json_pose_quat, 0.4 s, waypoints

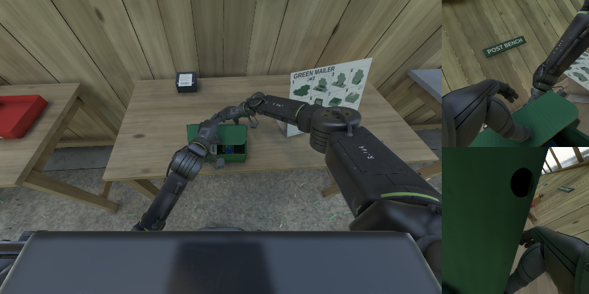R 624 -30 890, 22 16 -96, 5 98 17, 81, tips 14 -6 103, 18 89 104, 3 89 105, -11 90 102, -24 88 86. L 472 0 1031, 56 -40 -73, -77 8 -63, 56, tips 12 -5 105, 20 -73 105, 5 -74 105, -8 -34 55, -18 -33 50. Base. Head 0 58. Camera 123 0 1474, 53 0 -85, 0 -100 0
{"right": {"position": [0.624, -0.030, 0.890], "rotation": [0.108, 0.036, 0.990, 0.082], "gripper": 0.081, "thumb": [0.014, -0.006, 0.103], "index": [0.018, 0.089, 0.104], "middle": [0.003, 0.089, 0.105], "ring": [-0.011, 0.090, 0.102], "little": [-0.024, 0.088, 0.086]}, "left": {"position": [0.472, 0.000, 1.031], "rotation": [0.101, -0.580, 0.727, -0.353], "gripper": 0.056, "thumb": [0.012, -0.005, 0.105], "index": [0.020, -0.073, 0.105], "middle": [0.005, -0.074, 0.105], "ring": [-0.008, -0.034, 0.055], "little": [-0.018, -0.033, 0.050]}, "base": [0.000, 0.000, 0.000], "head": [0.000, 1.011]}

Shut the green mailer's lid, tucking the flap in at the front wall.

{"right": {"position": [0.622, -0.031, 0.890], "rotation": [0.107, 0.031, 0.990, 0.083], "thumb": [0.015, -0.006, 0.103], "little": [-0.023, 0.088, 0.086]}, "left": {"position": [0.479, 0.001, 1.003], "rotation": [0.120, -0.579, 0.714, -0.374], "gripper": 0.057, "thumb": [0.011, -0.004, 0.104], "little": [-0.017, -0.033, 0.049]}, "head": [-0.002, 1.010]}
